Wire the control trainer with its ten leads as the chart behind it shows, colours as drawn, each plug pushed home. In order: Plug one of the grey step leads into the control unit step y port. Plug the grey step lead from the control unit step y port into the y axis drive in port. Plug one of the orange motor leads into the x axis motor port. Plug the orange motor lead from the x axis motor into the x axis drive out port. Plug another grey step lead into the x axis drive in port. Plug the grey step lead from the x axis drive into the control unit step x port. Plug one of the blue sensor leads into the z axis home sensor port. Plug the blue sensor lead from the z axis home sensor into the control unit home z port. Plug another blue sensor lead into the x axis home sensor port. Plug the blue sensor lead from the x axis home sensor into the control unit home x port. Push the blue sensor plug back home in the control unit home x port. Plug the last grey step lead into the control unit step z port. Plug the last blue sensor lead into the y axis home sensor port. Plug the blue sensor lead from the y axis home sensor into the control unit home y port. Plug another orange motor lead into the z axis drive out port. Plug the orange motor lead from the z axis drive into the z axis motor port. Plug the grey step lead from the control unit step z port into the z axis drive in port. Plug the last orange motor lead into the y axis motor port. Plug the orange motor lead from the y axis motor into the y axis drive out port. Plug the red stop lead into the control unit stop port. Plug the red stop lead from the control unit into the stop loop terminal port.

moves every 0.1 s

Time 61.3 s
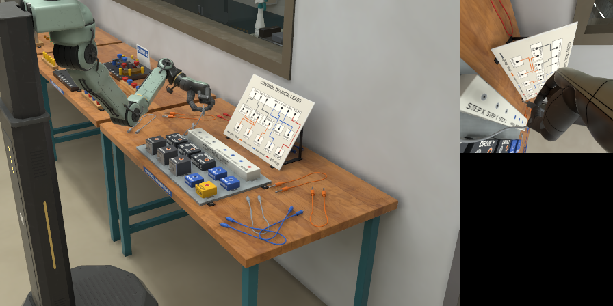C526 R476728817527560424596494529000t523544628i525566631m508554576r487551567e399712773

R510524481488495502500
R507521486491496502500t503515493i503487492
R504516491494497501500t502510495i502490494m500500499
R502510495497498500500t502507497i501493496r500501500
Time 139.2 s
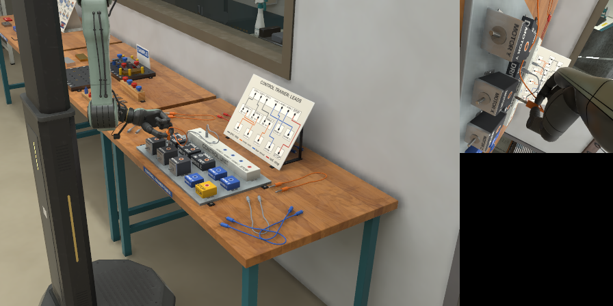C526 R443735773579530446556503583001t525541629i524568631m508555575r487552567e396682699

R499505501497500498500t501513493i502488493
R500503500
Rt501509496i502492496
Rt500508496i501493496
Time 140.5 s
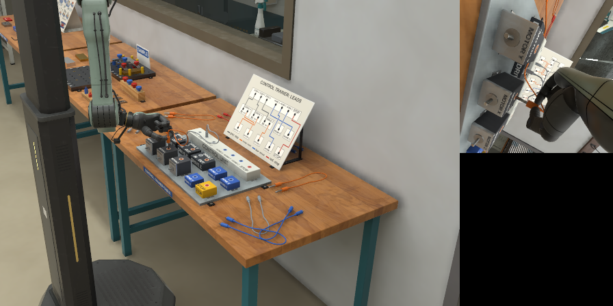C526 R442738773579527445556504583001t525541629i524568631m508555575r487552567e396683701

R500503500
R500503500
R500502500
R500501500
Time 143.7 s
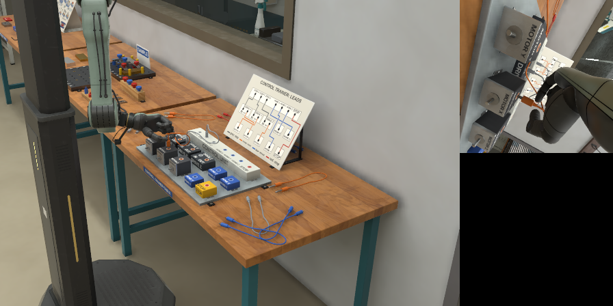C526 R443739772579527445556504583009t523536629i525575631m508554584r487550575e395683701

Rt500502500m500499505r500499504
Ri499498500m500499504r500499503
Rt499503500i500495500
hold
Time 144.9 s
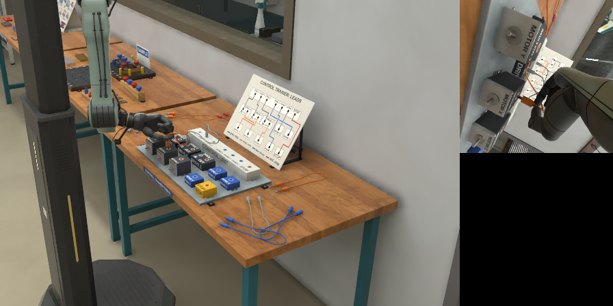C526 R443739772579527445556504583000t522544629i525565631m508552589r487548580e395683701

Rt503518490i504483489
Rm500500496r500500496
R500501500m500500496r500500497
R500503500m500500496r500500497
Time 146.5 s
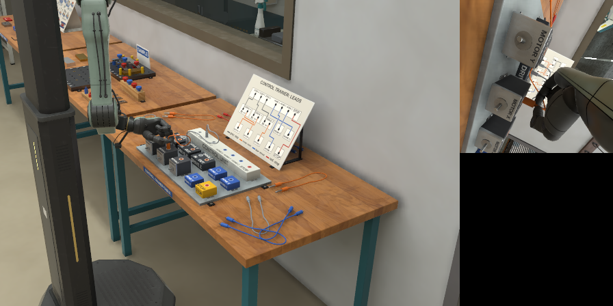C526 R443743772579528446556502583000t519546627i525564630m508554576r486552568e395683702

hold
Rt505514493i503486491m500499501r500499500
Rt504504498i501497496m500499506r501498505
Rt503492501i499510500m500496508r501497509
Rt502487502i498514500m500499506r500500508
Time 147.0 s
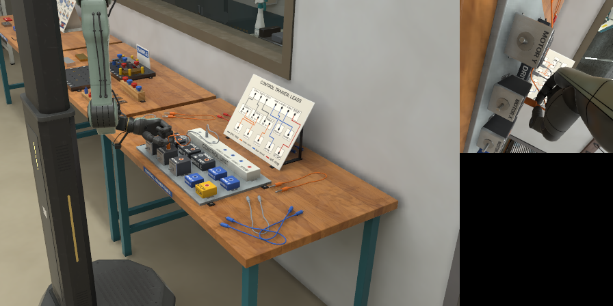C526 R443744772579528446556503583000t521542628i524572630m508551583r487549575e395683702

R501507498t502486503i498512501m500500503r500499507
Rt501492501i499507500m500501506
Rt501499499i500502500
Ri500499500
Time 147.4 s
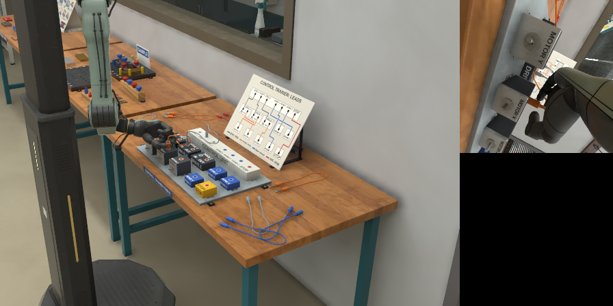C526 R443745772579527445556504583014t523533629i523581630m508552589r487548580e395683703

R500499500
R500499501
R500498501
R500496501
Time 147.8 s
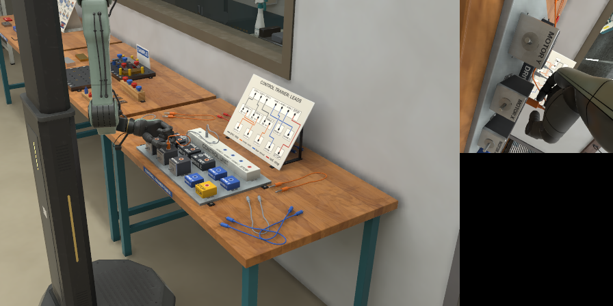C526 R443744772579527445556504583013t523533628i523579631m508552589r487548580e395683703

R500496500
R499496501
R497496503
R494496505
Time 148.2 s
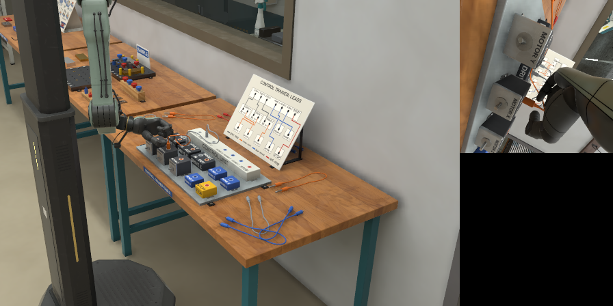C526 R442742773579527445556504583013t523533628i523579631m508552589r487548580e395683703

R491494507
R489492508
R488487509
R487482510
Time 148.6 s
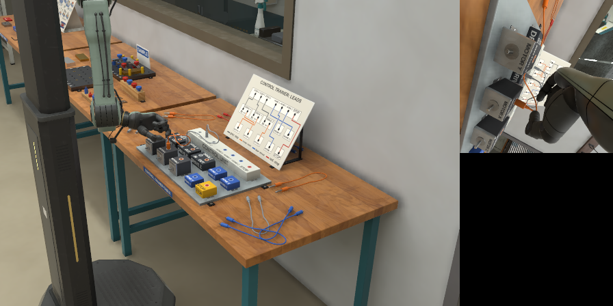C526 R437737776580527446556504583013t523533628i523579631m508552589r487548580e396684705

R489479511501501501500
R492480512503502502500
R495483513506503504500
R498489515509503506500
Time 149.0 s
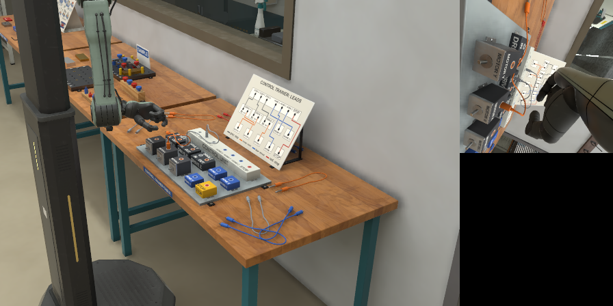C526 R434730781577532445557502582013t523533628i523579631m508552589r487548580e396684707

R501495517511504507500
R502500518513504508500
R503502519514504509500
R503503519514504509500
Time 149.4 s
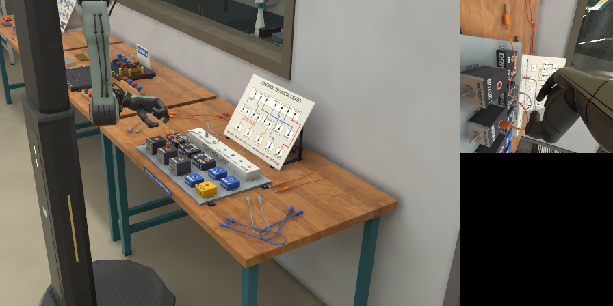C526 R434731790567554449564493577013t523533628i523579631m508552589r487548580e394685710

R503504519514504509500
R503505519515504509500
R503505519515504509500
R502505519514504509500
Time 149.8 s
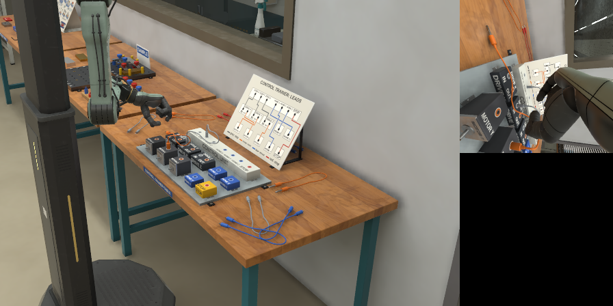C526 R435734799554573459570487570013t523533628i523579631m508552589r487548580e392685713

R502505519514505509500
R503505519515505509500
R503506519515504509500
R502507519514504509500
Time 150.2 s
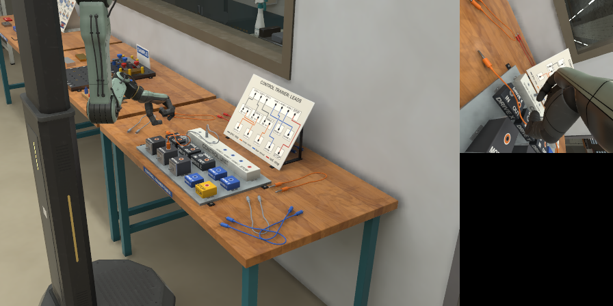C526 R435737808540587473577484561013t523533628i523579631m508552589r487548580e391685716

R502507519514504509500
R503508519515504509500
R503508519515504509500
R502509518515504509500
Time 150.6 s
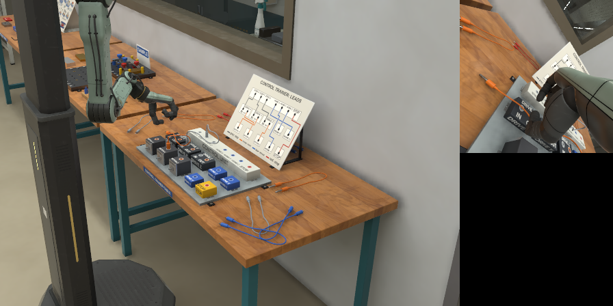C526 R436741818526596490584483552013t523533628i523579631m508552589r487548580e391685718

R502510518515505509500
R503510517515505509500
R503511517514504509500
R502513517514504509500
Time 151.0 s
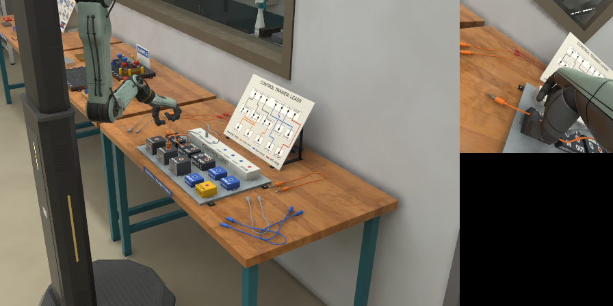C526 R436746826511599510589485543013t523533628i523579631m508552589r487548580e390686719

R502516516515504509500
R502518515514504509500
R502518512512504507500
R501517510510503505500
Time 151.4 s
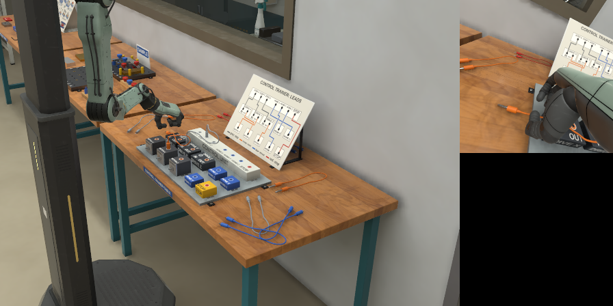C526 R436754833500596528593489534013t523533628i523579631m508552589r487548580e390686721

R501515506507502504500
R500511503504501503500
R500506501
R500503500501500500500
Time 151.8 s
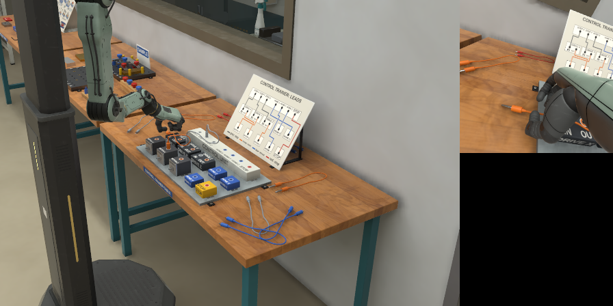C526 R437758835497594533594491533013t523533628i523579631m508552589r487548580e390686722

hold
R500501500
hold
hold
hold
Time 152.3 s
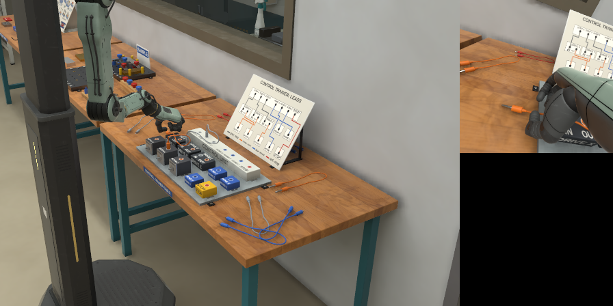C526 R436758835497594534594491533013t523533628i523579631m508552589r487548580e390686722

R499502503t499502500i500498500
R498506506500499500500t500502500i501497499r500500499
R497510511500498500500t500500501i500499500r499500500
R496513514500498500500t501500500i500499500r499500500
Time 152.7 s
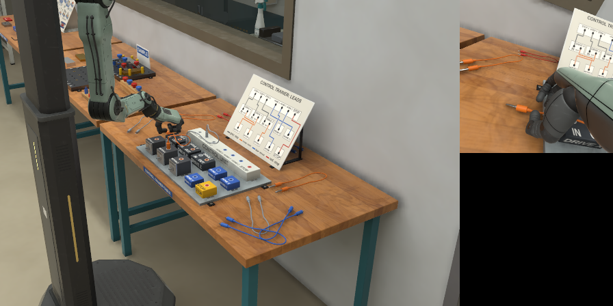C526 R435761839497594534593491534011t522534629i523577630m508552589r486548579e391686724

R496514514500498500500t500503499i500496499m500500498r500500498
R496514511500498500500t500500499i500499500m500500501r501500500
R498512506t499500500i500501500m500500501
R499510502r500500502
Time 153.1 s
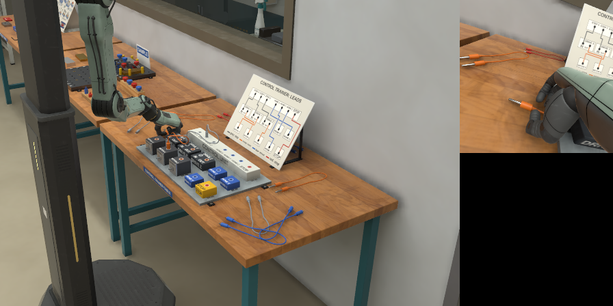C526 R434767843496594534593491536010t522535628i524577630m508552590r487548579e392685730

R500507500
R500505500r500500501
R500503500
Rt500500501
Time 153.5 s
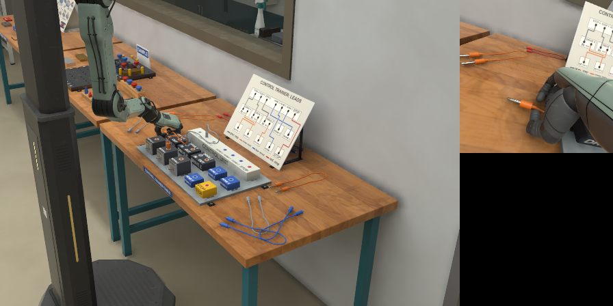C526 R434769843496594534593491536010t522536628i524577630m508552590r487548580e393685731

hold
hold
R499501503
R498500506
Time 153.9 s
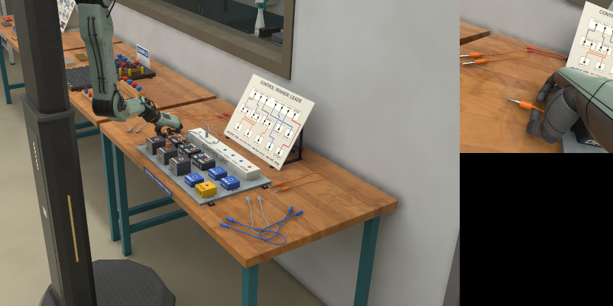C526 R434768844496594534593491536009t522536628i524577630m508552590r487548580e393685732

R498500508
R498501507t501499501
R498502504
R499503501
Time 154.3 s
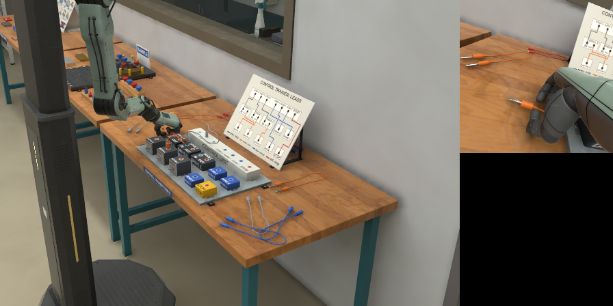C526 R433768846496594534593491536009t522536628i524577630m508552590r487548580e393685734

hold
Rt500499502
Rt500498502
R500502500499500500500
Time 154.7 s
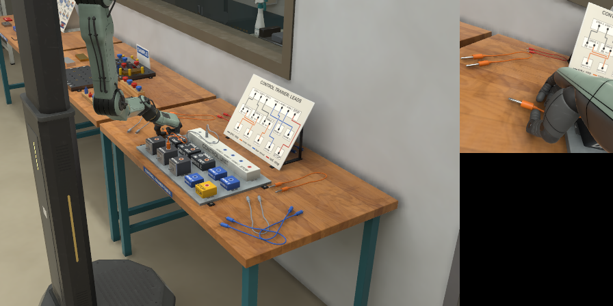C526 R433768846496594534593491536009t522536628i524577630m508552590r487548580e393685734

hold
R500503500500500500500
hold
hold
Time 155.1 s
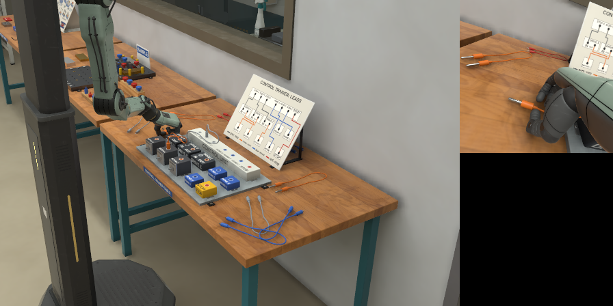C526 R433768846496594533593491537009t522536628i524577630m508552590r487548580e393685735

R498501502t500497502
R497500505
R496501507
R496502507
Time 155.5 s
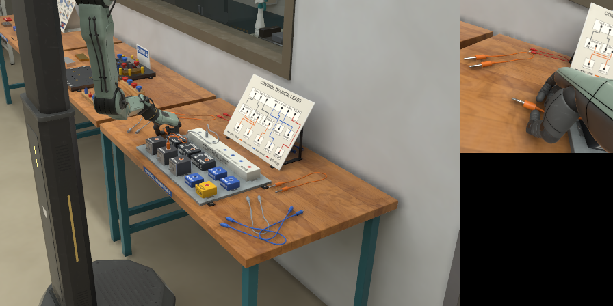C526 R431768848496594533593491537010t522535629i524577630m508552590r487548580e393685736

hold
R499503501
hold
R500503500
Rt500498501
hold
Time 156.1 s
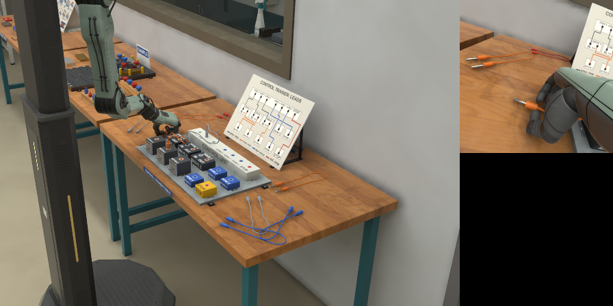C526 R431768849495594533593492537010t522535629i524577630m508552590r487548580e393685737

hold
R499502501
R499501502
R499501503
hold
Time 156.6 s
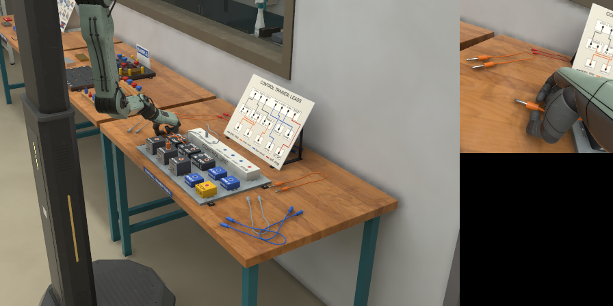C526 R431768850496594533593492537011t522535629i524577630m508552590r487548580e393685738

R499502501
R499503500t501499500
hold
R500503500t501499501
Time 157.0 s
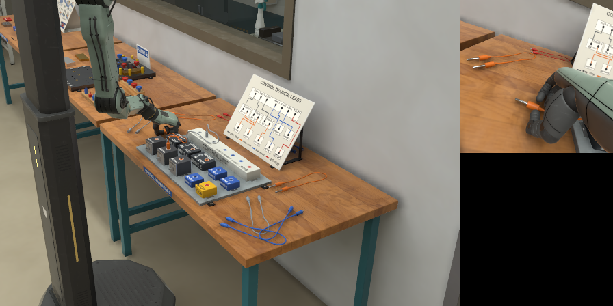C526 R431768850496594533593492537010t522535628i524577630m508552590r487548580e393685738

hold
hold
Rt500502501i500497501
Rt500504500i501496500
Ri501495500
